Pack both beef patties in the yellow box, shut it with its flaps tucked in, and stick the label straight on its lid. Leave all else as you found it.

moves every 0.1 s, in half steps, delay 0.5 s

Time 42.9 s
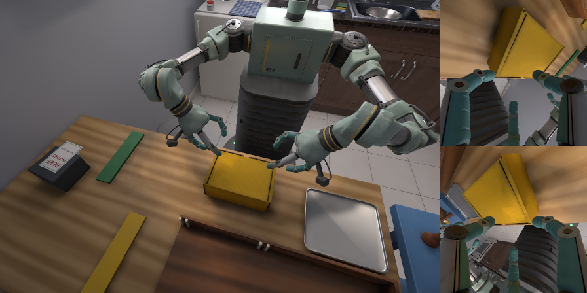C552 R497621349553584489477527593073t500455647i539522647m461522646e442604413 L545621333449583521428472436073t500545646i538478646m461478646e634603344

R371504545483544486500t500513500i489494500m511494500 L464490466507478506500
R372504542483544488500t500511500i489494500m511494500 L464492466507478506500
R375502540483542488500t500509497i489493496m512493496e467526619 L467490462507478506500
R377502539482542491500t500503500i497498500m503498500e475522617 L469490462507476506500
R378502541483544488500t500507498i492495497m509495497 L470490463507476506500
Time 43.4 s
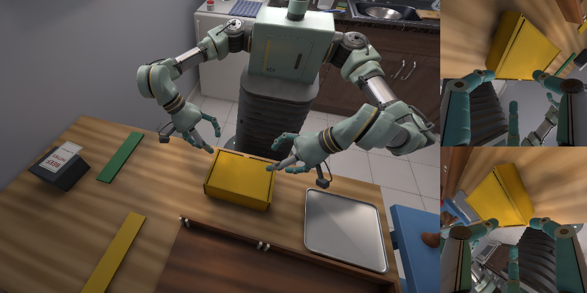C552 R489621351554582480487531594057t500464647i532519647m468518647e439606418 L544620331447583520432473432073t500545646i538478646m461478646e633603344

R378502541483544488500t500516494i481489490m519489490 L468490464507476506500
R378502541483544488500t500502499i496498499m504498499 L468490464507478506500
R377504539482544491500t500494502i506504503m493504503 L468490464507478506500
R377504539482542491500m488507506e503506587 L471490465506478504500
